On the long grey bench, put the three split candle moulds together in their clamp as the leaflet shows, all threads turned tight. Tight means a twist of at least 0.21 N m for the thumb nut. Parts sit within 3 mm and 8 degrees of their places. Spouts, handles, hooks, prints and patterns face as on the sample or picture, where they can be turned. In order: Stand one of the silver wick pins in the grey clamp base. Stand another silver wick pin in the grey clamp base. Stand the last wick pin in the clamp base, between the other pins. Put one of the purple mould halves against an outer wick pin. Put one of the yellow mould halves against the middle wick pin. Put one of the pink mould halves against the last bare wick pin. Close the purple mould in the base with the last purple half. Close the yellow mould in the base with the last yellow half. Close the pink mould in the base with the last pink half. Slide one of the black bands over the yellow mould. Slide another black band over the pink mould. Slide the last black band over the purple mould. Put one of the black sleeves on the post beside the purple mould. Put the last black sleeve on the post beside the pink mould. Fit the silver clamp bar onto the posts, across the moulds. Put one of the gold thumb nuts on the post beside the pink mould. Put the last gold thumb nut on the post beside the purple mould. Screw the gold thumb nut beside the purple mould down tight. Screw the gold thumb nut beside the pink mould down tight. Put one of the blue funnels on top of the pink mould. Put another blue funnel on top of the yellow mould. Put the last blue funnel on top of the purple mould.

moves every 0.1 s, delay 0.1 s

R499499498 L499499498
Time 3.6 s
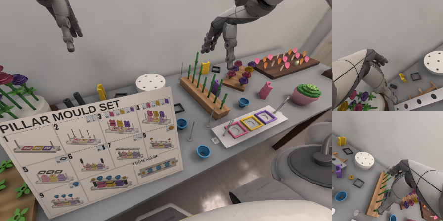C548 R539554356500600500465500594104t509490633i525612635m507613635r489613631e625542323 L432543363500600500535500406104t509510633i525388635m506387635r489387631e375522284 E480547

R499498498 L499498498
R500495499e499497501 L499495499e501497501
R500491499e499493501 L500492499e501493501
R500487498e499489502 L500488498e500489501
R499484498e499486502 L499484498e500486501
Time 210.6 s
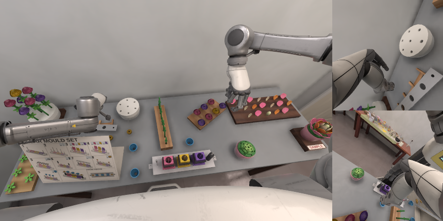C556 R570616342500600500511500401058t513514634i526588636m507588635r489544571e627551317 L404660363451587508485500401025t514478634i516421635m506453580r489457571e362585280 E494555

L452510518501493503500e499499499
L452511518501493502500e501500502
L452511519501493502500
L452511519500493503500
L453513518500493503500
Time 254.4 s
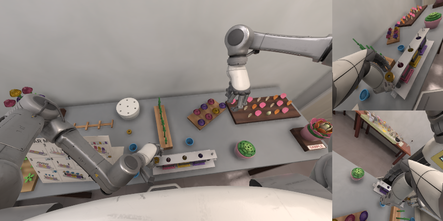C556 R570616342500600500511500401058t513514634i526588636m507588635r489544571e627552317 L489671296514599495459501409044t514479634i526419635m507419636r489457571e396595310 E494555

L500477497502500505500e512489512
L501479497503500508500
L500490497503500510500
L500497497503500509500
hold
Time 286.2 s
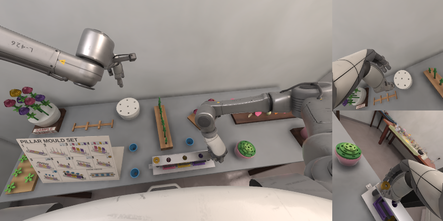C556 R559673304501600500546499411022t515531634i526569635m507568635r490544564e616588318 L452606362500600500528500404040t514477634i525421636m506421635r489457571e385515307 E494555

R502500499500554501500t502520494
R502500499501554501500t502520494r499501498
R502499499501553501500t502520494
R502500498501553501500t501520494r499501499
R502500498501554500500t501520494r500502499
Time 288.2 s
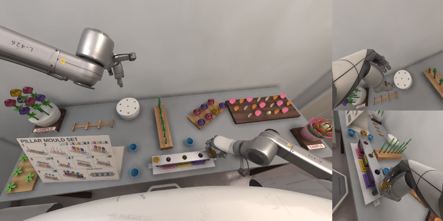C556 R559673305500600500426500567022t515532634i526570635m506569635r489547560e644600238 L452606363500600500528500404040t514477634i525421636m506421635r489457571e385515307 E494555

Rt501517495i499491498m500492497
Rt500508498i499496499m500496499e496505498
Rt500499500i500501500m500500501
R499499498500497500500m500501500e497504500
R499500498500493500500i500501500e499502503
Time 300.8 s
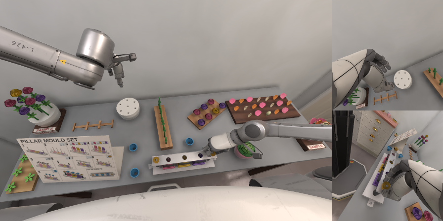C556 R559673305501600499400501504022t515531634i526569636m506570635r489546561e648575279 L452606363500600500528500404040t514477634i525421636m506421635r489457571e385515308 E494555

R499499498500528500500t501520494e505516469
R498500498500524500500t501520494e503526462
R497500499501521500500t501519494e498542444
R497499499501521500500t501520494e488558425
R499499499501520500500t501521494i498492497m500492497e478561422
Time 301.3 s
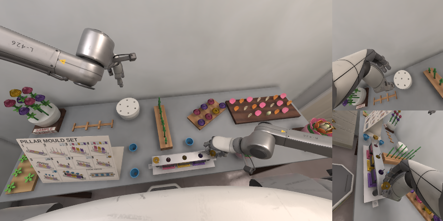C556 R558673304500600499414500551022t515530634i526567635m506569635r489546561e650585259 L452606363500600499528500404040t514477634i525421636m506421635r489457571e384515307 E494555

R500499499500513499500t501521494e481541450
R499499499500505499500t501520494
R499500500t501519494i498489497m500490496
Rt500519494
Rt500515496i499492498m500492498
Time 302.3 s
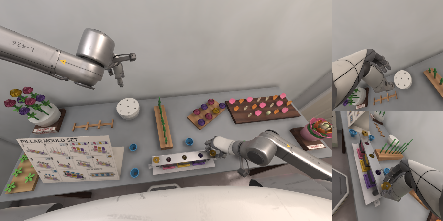C556 R559673305500600500424500565025t515530634i526570635m507572635r489546561e643602237 L452606363500600500528500404040t514477634i525421636m506421635r489457571e385515308 E494555

R499499499500474500500t500498500i500503500m500503500e506491525
R500499499500462500500t499495500i500505500m500505500r500499503
R500500500500454500500t499495499m500503500r500498506e503492547
R500499501500450500500t500497500r500497507
R499499500499448501500r500498507
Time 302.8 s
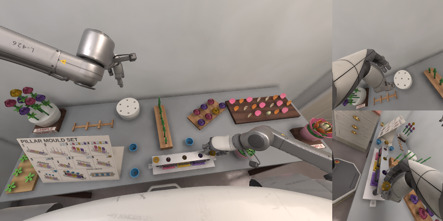C556 R559673305501600500401501515035t514525634i525575635m507576635r489545563e645598252 L452606363500600500528500404040t514477634i525421636m506421635r489457571e385515308 E494555

R498498499499447501500t500501500
R498498499499448500500r500500503
R499498499499448499500
R499499499499448499500e476504554
R499499499499448499500
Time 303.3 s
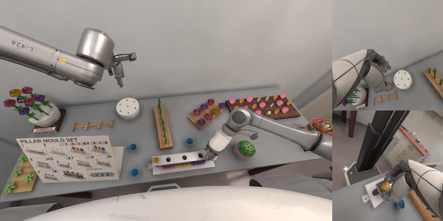C556 R559673305500600501431500428035t514525634i525576635m507576635r489543571e638602276 L452606363500600500528500404040t514477634i525421636m506421635r489457571e385515307 E494555

R499499500499448499500
R499498499499447499500
R499498499500447499500
R499499499500448499500e470486548
R499499499500448499500e468474554
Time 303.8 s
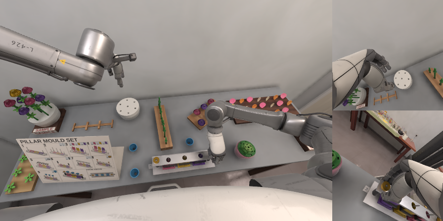C556 R559673304499600500521501402035t514525634i525576635m507576635r489543571e625602299 L452606362500600500528500404040t514477634i525421636m506421635r489457571e385515307 E494555

R499498499500448499500e465469554
R500498499500448498500e461470550
R500499499500448498500e461475542
R500499499500448499500e460476536
R501498499499448499500
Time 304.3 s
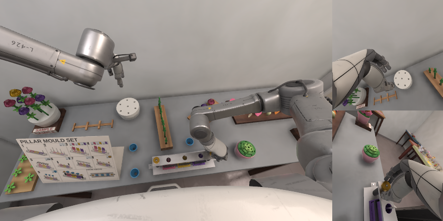C556 R558673304500600501592501461035t514525634i525576635m507576635r489543571e607588324 L452606362500600499528499404040t514477634i525421636m506421635r489457571e385515307 E494555

R501498499499448499500
R500499498500448499500
R500499499500452500500
R500499499500470500500
R500499498501489499500
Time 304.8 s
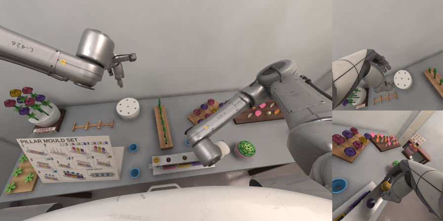C556 R559673304500600499585500552035t514525634i525576635m507576635r489543571e592581335 L452606362500600500528500404040t514477634i525421636m506421635r489457571e385515307 E494555

hold
R500499499500500500500
hold
hold
R501500499500501500500t500501500i500498500m500498500
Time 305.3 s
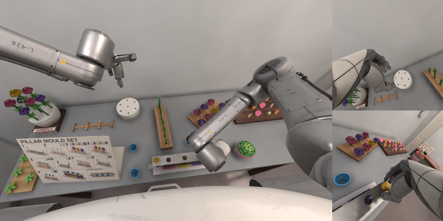C556 R558673304500600500580500560035t514525634i525576635m507576635r489543571e590580336 L452606362500600500528500404040t514477634i525421636m506421635r489457571e385515307 E494555

R501500499500502500500t501505500i500495500m500495500
R500500498500503500500
R500500498500506500500i500495500m500495500
R500500499500512500500t501504500m500495500
R500499499500520500500t500499500i500499500m500495500
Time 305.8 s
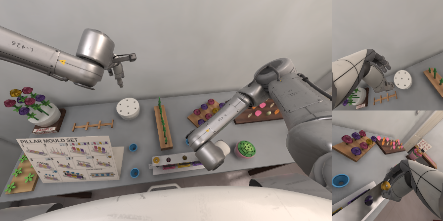C556 R559673304500600500584500554026t515529634i525571636m507571635r489543571e591581335 L452606362500600500528500404040t514477634i525421636m506421635r489457571e385515307 E494555

R500499499500533500500t500503499i500497499m500498499e514504493
R500500499501545500500t501511497i499494498m500496497r500500498
R500500500501551500500t502519495i499491497m500493496r500500497
R500500500500552500500t502520494i499490497m500491496r500500497
R500499500500552501500t502519494r500500497
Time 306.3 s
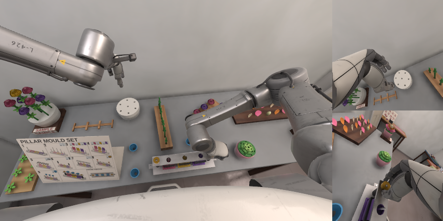C556 R559673304501600500599499483023t515530634i526570635m507569635r489543569e600585330 L452606362500600500528500404040t514477634i525421636m506421635r489457571e385515307 E494555

R501499500501552501500t502519494r500500497
R501499499501553500500t501518495r500500497
R501499499500553500500t501519495r500501497
R501499499500553501500t502519494r500501497
R501499499501552501500t502519494r500501497
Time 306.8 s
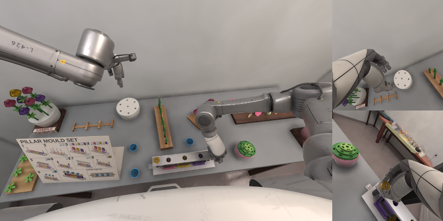C556 R558673304501600499540499409022t515531634i526570635m507569635r489544564e616588317 L452606362500600500528500404040t514477634i525421636m506421635r489457571e385515307 E494555

R501499498501552501500t502519494m499492497r500501497e534494467
R501499498501552501500t502519494
R501499498501552501500t502519494r500501499
R501499498501552501500t502519494r500502499
R501499497501552501500t502519494
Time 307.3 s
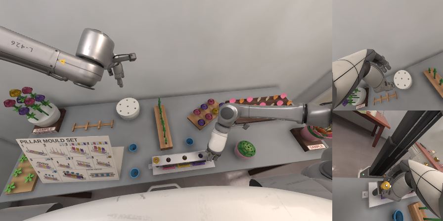C556 R558673304501600500447500415022t515531634i526570635m506569635r489546561e634585299 L452606362500600499528499404040t514477634i525421636m506421635r489457571e385515307 E494555

R500500497501553500500t502519494
R500500497501553500500t502519494
R500499497501551501500t502519494
R500499497501544501500t502519494i498490497
R499499497501537500500t502518494
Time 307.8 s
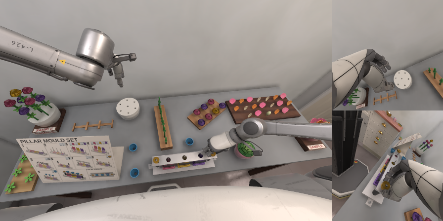C556 R559673305501600499400501495022t515531634i526570635m506569635r489547560e647577279 L452606362500600500528500404040t514477634i525421636m506421635r489457571e384515307 E494555

R498499496501533500500t501518495e505500483
R498499496501528501500t501518495e505514470
R498499497501524501500t502519494e504523462
R496499497501522500500t502519494e499540446
R496499497501521499500t502519494e489559426
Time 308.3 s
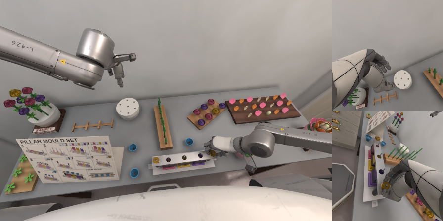C556 R558673304500600499412500547022t515531634i526569635m506568635r489547560e650579266 L452606362500600499528499404040t514477634i525421636m506421635r489457571e384515307 E494555

R498499498501520499500t502520494m500494498e478564420
R499499497501514499500t502520494i499492498e480544444
R499499497t502520494
Rt501519494i498490497m500492497
Rt501519494
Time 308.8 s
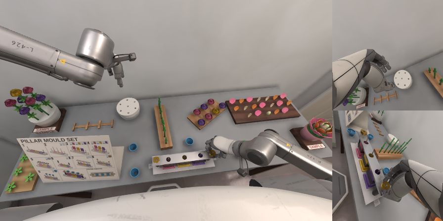C556 R559673305500600500426500567022t515531634i526570635m506569635r489547560e644601238 L452606363500600500528500404040t514477634i525421636m506421635r489457571e385515308 E494555

Rt501515496i499492498m500494498
Rt500506498i500497499m500498499e497505498
R498499498500499500500t500499500i501500500m500501500e496506497
R498499498500496500500i500501500e499501503
R498499498500492500500t500499500i500501500m500501500
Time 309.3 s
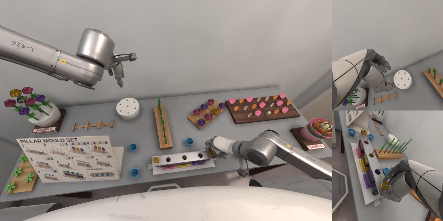C556 R559673305500600500425500566025t515529634i526571635m506570635r489547560e643602237 L452606363500600500528500404040t514477634i525421636m506421635r489457571e385515307 E494555

R499500498500484500500i500501500m500501500
R499500499500475500500t500498500i500503500m500503500
R500499500500464500500t499496500i500504500m500504500
R500499500499454500500t499497500m500504500
R500499500499449500500i500502500r500499503
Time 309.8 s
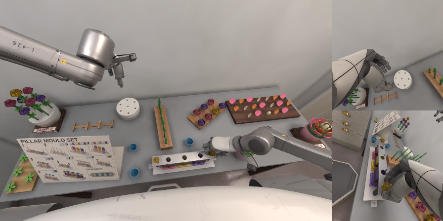C556 R559673304501600500403501526032t515526634i526574635m506574635r489547560e647594251 L452607363500600500528500404040t514477634i525421636m506421635r489457571e385515307 E494555

R499499500499448501500r500499505
R498498499499448501500r500499506
R498498499500448500500r500499506
R499499499500448500500m501500500r500499505
R499499500499447500500r500498504
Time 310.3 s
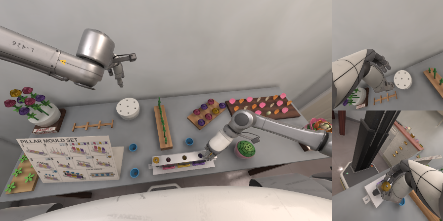C556 R559673304500600501423501436035t514525634i526576635m506576635r489545567e641597274 L452606363500600500528500404040t514477634i525421636m506421635r489457571e385515307 E494555

R498499500499447499500r500498503
R498499500499448498500
R499498499500448498500
R499498499500450499500
R499499499499467499500
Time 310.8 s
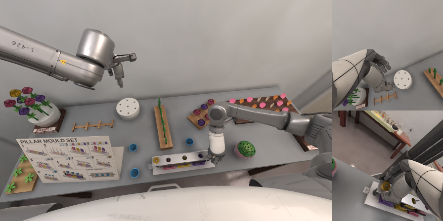C556 R559673304499600501509501400035t514525634i526576635m507576635r489543571e628600296 L452607362500600500528500404040t514477634i525421636m506421635r489457571e385515307 E494555

R499499499500487499500
R499499499500497499500
R500499499
Ri500498500m500498500
Rt501504501i500495500m500495500
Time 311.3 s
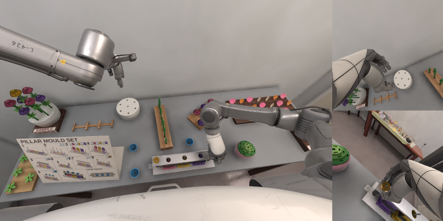C556 R559673304500600500529500404035t514525634i526576635m507576635r489543571e623601303 L452606362500600500528500404040t514477634i525421636m506421635r489457571e385515307 E494555

R500500499500501500500i500495500m500495500
R500499499500503500500t501504500i500495500m500495500
R500499499501506500500t501505500i500494500m500495500
R500499499501512500500t501505500i500499500m500499500
R500499499500519500500t501507499i499496499m499497499
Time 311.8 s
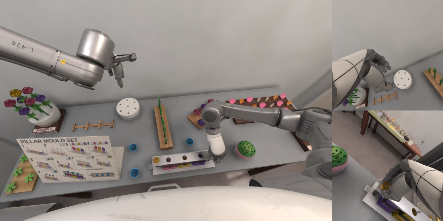C556 R559673304500600500522500403025t515529635i526570636m507570636r489543571e624601302 L452606362500600500528500404040t514477634i525421636m506421635r489457571e385515307 E494555

R500500499500532500500t501514496i498493498m499493497r500500497
R500500499500545500500t502521493i498489496m499490495e524501465
R501500498501552500500t502519493m500491496r500500497
R501500498501554500500t502520493i498487496m500490496r500500497
R500499498501554501500t502520494r500500497
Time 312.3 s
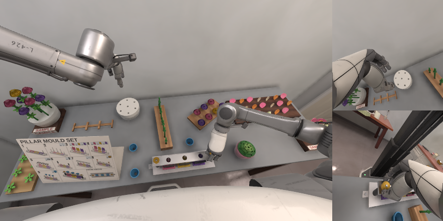C556 R559673304501600500451500413022t515531634i526570635m506569635r489543568e633600287 L452606362500600499528499404040t514477634i525421636m506421635r489457571e385515307 E494555

R500499498501554501500t501520494i498488497m500491497r500500497
R501499498501554500500t501521494r500501497
R501499498501553500500t501521494r500501497
R500500498501553500500t501521494r500501497
R500500497501554500500t501520494e509494458
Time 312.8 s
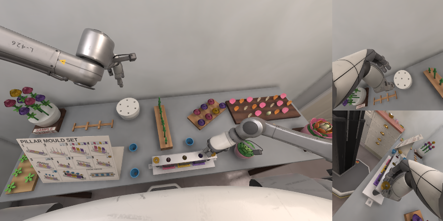C556 R559673305501600499400501493022t515531634i526570636m507569635r489544563e645594264 L452606363500600499528499404040t514477634i525421636m506421635r489457571e385515307 E494555

R498499496501553501500t501520494r500501498e497518441
R497499497501551501500t501520494e478545422
R500499498501535500500t501521494r500502499
R500499497501515499500t501522493
R499500498t501520494
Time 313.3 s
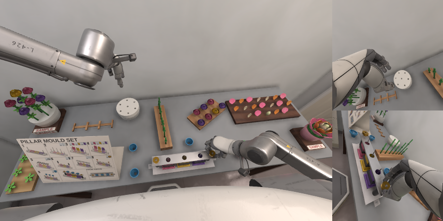C556 R559673305500600499425500566022t515532634i526570636m507569635r489546560e641604235 L452606363500600500528500404040t514477634i525421636m506421635r489457571e384515308 E494555

Rt501520494
Rt500516495i498490497m500492497
Rt500506498i499496499m500497499e498504499
R499499498500499500500t500499500i500501500m500501500e497506497
R499499498500496500500e498504500
